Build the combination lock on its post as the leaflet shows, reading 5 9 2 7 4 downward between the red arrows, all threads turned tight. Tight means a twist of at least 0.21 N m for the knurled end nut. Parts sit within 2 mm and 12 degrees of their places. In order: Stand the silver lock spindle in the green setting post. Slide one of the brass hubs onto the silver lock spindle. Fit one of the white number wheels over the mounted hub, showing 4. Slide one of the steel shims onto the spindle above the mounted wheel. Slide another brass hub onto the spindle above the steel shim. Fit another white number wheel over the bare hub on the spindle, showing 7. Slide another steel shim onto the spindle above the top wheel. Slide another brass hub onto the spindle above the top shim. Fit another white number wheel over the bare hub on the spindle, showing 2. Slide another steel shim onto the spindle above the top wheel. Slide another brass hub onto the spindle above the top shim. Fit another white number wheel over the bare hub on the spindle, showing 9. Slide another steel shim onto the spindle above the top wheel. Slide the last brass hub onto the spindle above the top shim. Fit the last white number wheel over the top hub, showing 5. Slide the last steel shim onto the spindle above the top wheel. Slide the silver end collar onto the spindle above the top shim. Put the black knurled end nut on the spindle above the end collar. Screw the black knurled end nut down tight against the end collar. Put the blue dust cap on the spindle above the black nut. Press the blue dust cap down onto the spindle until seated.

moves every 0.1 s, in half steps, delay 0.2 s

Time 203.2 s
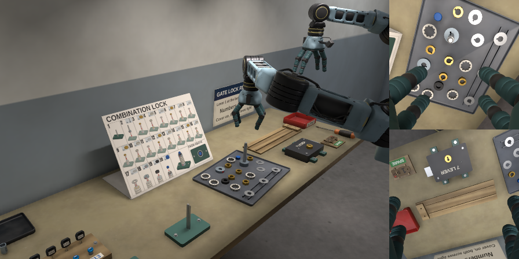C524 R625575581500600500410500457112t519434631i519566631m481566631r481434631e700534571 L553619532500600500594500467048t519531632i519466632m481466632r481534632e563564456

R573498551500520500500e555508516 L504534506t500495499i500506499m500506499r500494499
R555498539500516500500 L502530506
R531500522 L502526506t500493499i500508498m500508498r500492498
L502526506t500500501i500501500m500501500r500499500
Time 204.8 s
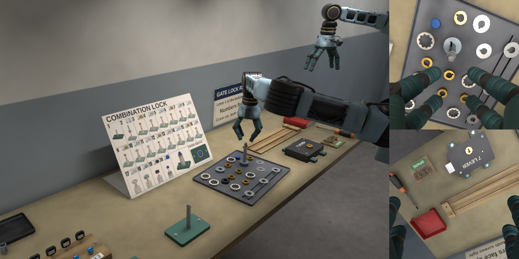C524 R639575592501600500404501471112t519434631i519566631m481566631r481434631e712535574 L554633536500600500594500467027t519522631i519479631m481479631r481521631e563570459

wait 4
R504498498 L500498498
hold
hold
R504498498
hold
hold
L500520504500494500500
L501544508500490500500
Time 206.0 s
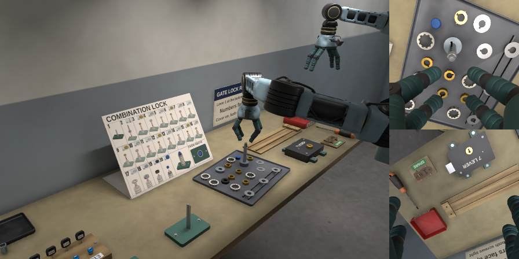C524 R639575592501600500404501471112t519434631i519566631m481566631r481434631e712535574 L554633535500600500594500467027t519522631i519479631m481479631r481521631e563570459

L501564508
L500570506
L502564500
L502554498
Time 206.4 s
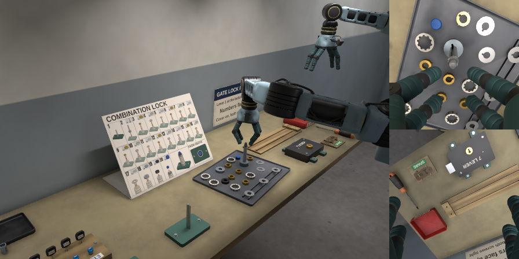C524 R639575592501600500404501471112t519434631i519566631m481566631r481434631e712535574 L554640537500600500596500471027t519522631i519479631m481479631r481521631e563573462

L502534498
L502518498
hold
hold
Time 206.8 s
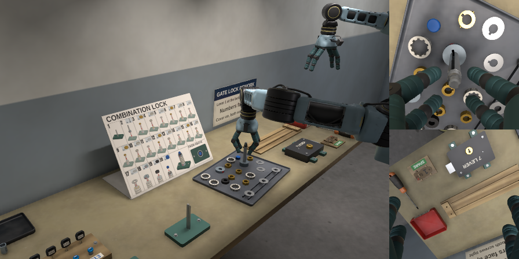C524 R639575592501600500404501471112t519434631i519566631m481566631r481434631e712535574 L554648537500600500596500471027t519522631i519479631m481479631r481521631e563576462

hold
hold
Lt500489500i500511500m500511500r500489500
Lt500496499i500506498m500506498r500494498
Lt500496500i500504500m500504500r500496500
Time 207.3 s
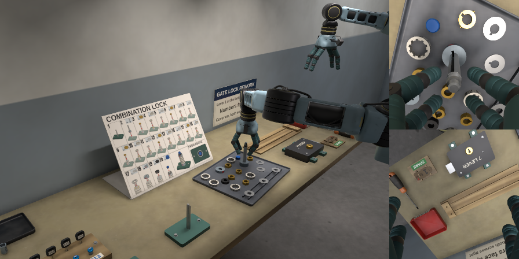C524 R639575592501600500404501471112t519434631i519566631m481566631r481434631e712535574 L554649537500600500596500471026t519521631i519479631m481479631r481521631e563577462

Lt500499499i500502499m500502499r500498499
Lt500494499i500508498m500508498r500492498
Lt500496500i500504500m500504500r500496500
Lt500501501i500499501m500501501r500499501
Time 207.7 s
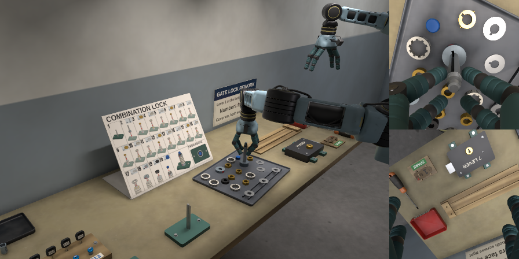C524 R639575592501600500404501471112t519434631i519566631m481566631r481434631e712535574 L554649537500600500596500471010t519513630i519487630m481488630r481512630e563576462

Lt500498499i500505498m500503499r500497499
Lt500493496i500513494m500510495r500490495
Lt500490495i500517492m500514493r500486493
hold
Lt500490496i500516493
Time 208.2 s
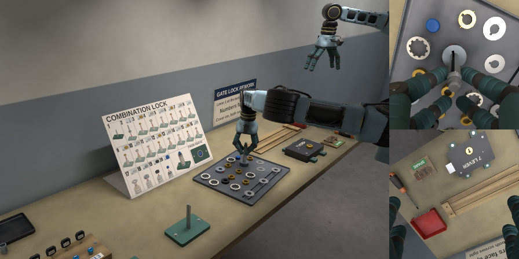C524 R639575592501600500404501471112t519434631i519566631m481566631r481434631e712535574 L554649537500600500596500471009t519513630i519488630m481493628r481507628e563577462

Lm500509496r500491496
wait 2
L502478498500498500500
L500458494500494500500e502476498
L491438481500476500500e499470484
L477432461500454500500e496468466
L464440440500428500500
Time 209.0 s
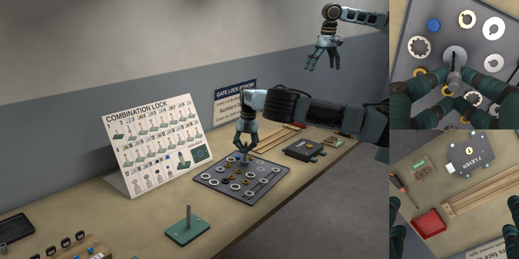C524 R639575592501600500404501471112t519434631i519566631m481566631r481434631e712535574 L553644536500600500597500475008t519512630i519488630m481494628r481506628e563574461

L455454423500408500500
L448466413500396500500
L444472409500390500500
L444474409498388500500
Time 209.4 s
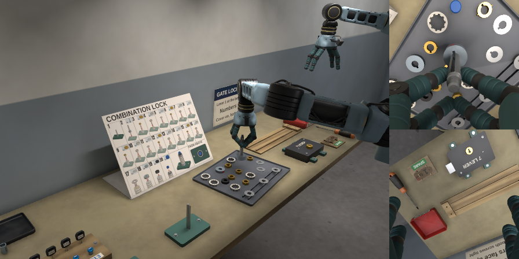C524 R639575592501600500404501471112t519434631i519566631m481566631r481434631e713535574 L547636525500600500598500519008t519512630i519488630m481494628r481506628e561570451

L444474409498386500500
L446474409498386500500e506494433
L446476407500386500500e508496433
L446474407500386500500
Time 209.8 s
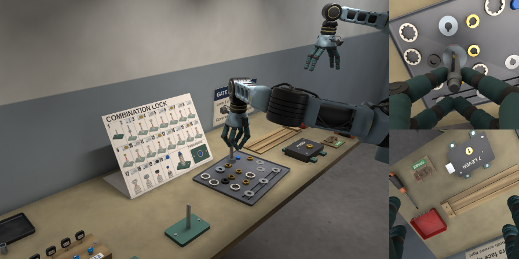C524 R639575592501600500404501471112t519434631i519566631m481566631r481434631e712535574 L538633513500600500574500567008t519512630i519488630m481494628r481506628e561570438

L444474407500386500500
L444474409498386500500
L444476409498386500500
L446476409498388500500
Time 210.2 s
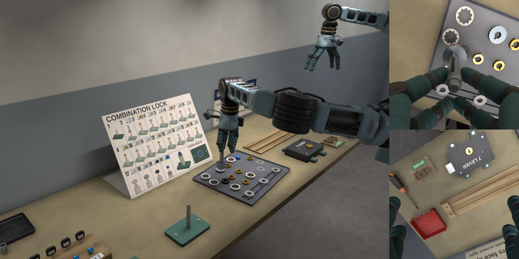C524 R639575591501600500404501471112t519434631i519566631m481566631r481434631e712535574 L529629498501600500520500598008t519512630i519488630m481494628r481506628e563571428

L446476409498388500500
L446474409498386500500
L446474409498386502500e512500469
L446474409498386502500
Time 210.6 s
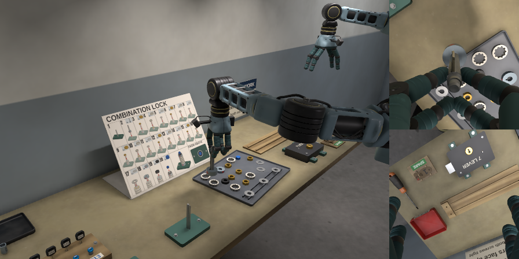C524 R639575591501600500404501471112t519434631i519566631m481566631r481434631e712535574 L519625482501600500452500588008t519512630i519488630m481494628r481506628e565572421

L446474409498388502500
L446476409500388500500
L444478407498388500500
L444484407498388500500
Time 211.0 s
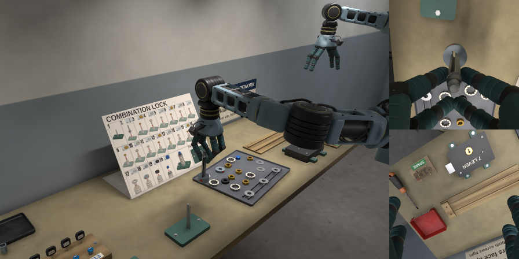C524 R639575591501600500404501471112t519434631i519566631m481566631r481434631e712535574 L511622469501600501413500550008t519512630i519488630m481494628r481506628e566573416

L444490407498390500500
L450496415498400502500
L457498427498414502500
L468500444498434502500
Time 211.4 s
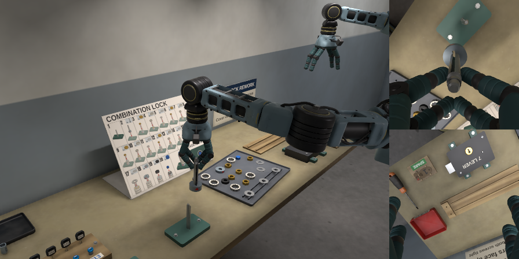C524 R639575591501600500404501471112t519434631i519566631m481566631r481434631e712535574 L501620455501600501400501491008t519512630i519488630m481494628r481506628e567574416

L477500461498454502500
L489498479498472502500
hold
L500496496
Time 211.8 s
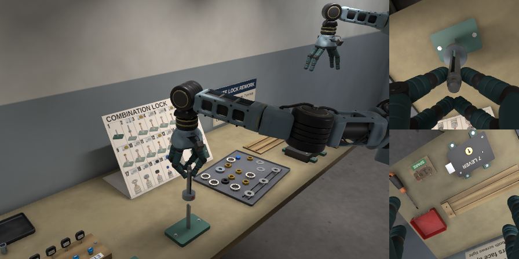C524 R639575591501600500404501471112t519434631i519566631m481566631r481434631e712535574 L496620446501600501410501456008t519512630i519488630m481494628r481506628e566574416

hold
hold
hold
hold
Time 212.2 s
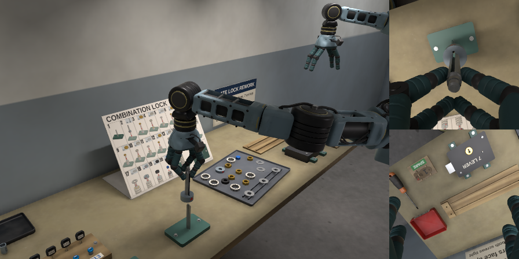C524 R639575591501600500404501471112t519434631i519566631m481566631r481434631e712535574 L495620445500600500412500452008t519512630i519488630m481494628r481506628e566574417

hold
L506496502
hold
L506496502
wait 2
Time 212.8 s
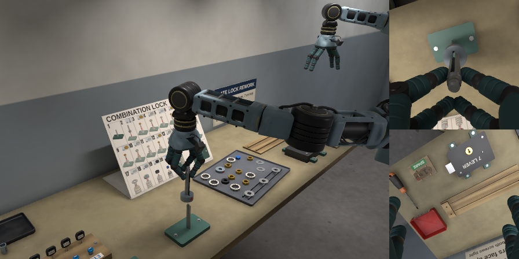C524 R639575591501600500404501471112t519434631i519566631m481566631r481434631e712535574 L495620445500600500412500453008t519512630i519488630m481494628r481506628e566574416

hold
L504502500500500496500
L506510502
L506518502500500496500
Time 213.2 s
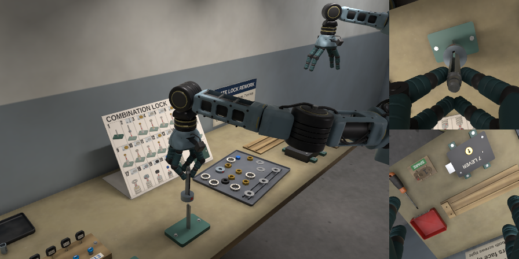C524 R639575591501600500404501471112t519434631i519566631m481566631r481434631e712535574 L495620445500600500412500452008t519512630i519488630m481494628r481506628e566574416

L504520502
L504520500
L504518500
L504516500
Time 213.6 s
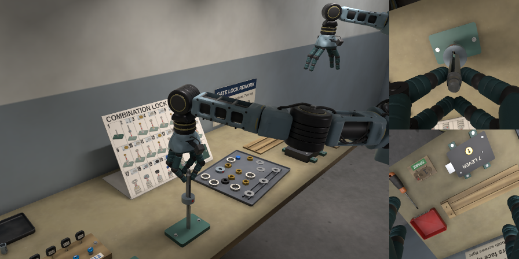C524 R639575591501600500404501471112t519434631i519566631m481566631r481434631e712535574 L495623445502600500412502452008t519512630i519488630m481494628r481506628e566574417

L504514500
L504514500
L504514500e498494504
L504510500e498494504
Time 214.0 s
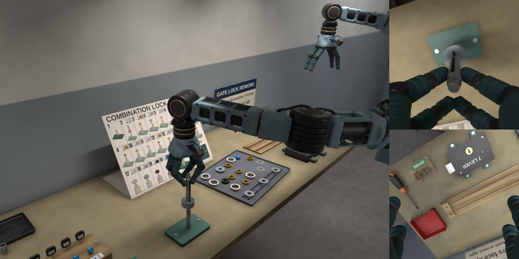C524 R639575591501600500404501471112t519434631i519566631m481566631r481434631e712535574 L495626445502600500412502452008t519512630i519488630m481494628r481506628e566575417

hold
hold
hold
hold
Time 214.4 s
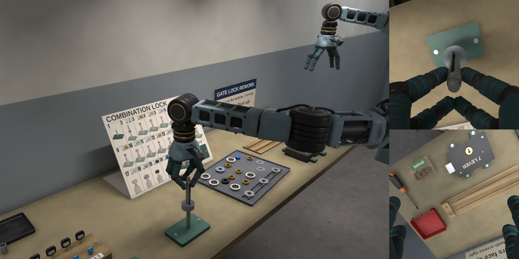C524 R639575591501600500404501471112t519434631i519566631m481566631r481434631e712535574 L495629445502600500412502453008t519512630i519488630m481494628r481506628e566575417

L504516500
L504538500
L504560500
L504568498
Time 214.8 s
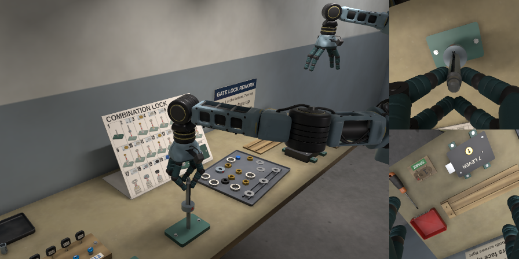C524 R639575591501600500404501471112t519434631i519566631m481566631r481434631e712535574 L496631446502600500412502453008t519512630i519488630m481494628r481506628e566575417

L504566498
L504558500
L504546500500500500500
L504532500
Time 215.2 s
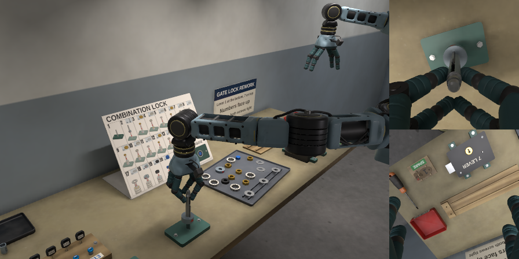C524 R639575591501600500404501471112t519434631i519566631m481566631r481434631e712535574 L496643445502600500412502452008t519512630i519488630m481494628r481506628e565578417

L504518500
hold
hold
hold
